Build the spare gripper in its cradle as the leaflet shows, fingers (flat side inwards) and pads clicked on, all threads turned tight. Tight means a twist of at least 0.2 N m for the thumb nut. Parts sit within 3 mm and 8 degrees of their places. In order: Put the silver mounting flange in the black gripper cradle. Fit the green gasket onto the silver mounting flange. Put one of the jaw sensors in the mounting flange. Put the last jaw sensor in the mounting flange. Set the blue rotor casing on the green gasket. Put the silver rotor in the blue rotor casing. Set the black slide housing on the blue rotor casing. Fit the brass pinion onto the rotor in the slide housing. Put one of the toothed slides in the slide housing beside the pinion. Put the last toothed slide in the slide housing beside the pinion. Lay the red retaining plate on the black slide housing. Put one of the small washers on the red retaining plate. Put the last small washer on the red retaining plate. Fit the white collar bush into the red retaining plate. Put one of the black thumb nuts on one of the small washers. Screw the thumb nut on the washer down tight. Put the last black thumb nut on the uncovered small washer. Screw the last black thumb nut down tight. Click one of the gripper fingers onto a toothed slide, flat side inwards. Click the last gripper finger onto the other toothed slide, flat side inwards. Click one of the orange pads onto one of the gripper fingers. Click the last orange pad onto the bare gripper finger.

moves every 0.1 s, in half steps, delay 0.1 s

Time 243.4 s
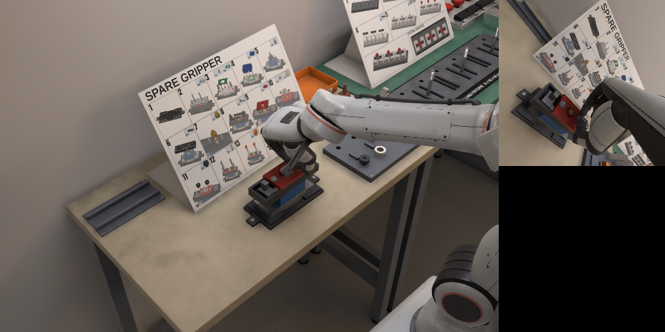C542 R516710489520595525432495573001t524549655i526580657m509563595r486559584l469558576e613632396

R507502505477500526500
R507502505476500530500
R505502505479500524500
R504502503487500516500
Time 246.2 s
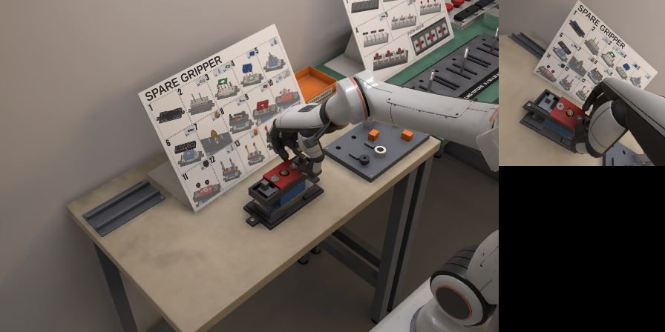C542 R516713489496600503433495574020t524538655i524596657m509562605r486557594l470556585e610632389

R500476500
R502462500
R511450506500498500500
R529444516500496500500
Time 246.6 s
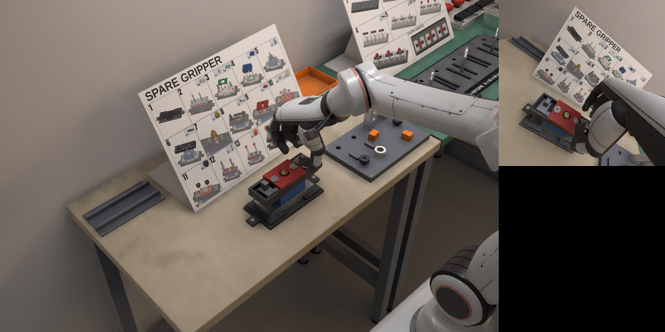C542 R516706489496600504433495574020t524538655i524596657m509562605r486557594l470556585e611633388

R550458526500494500500
R572482539500490500500
R585502545498488500500
R586510548498490500500
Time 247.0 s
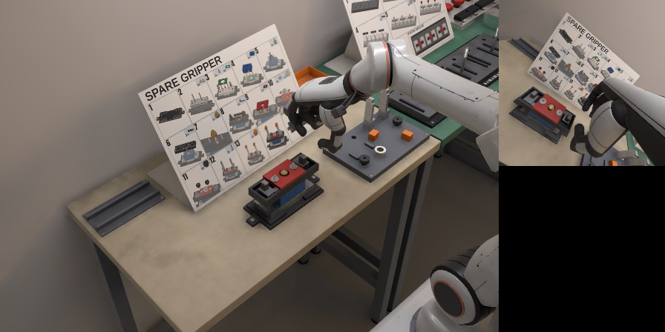C542 R528699495495600504429494570020t524538655i524596657m509562605r486557594l470556585e608633384

R586514548500490498500
R588514548500488498500
R587514546500488498500
R587514546500488498500
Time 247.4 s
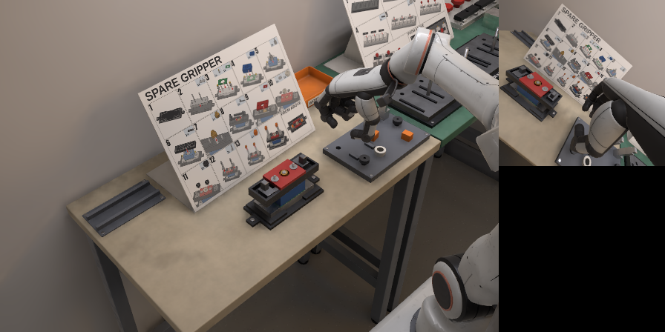C542 R547702505494600504423493563020t524538655i524596657m509562605r486557594l470556585e599632385

R587516546498490498500
R583518545498490498500
R568526538500490498500
R551538529500494498500
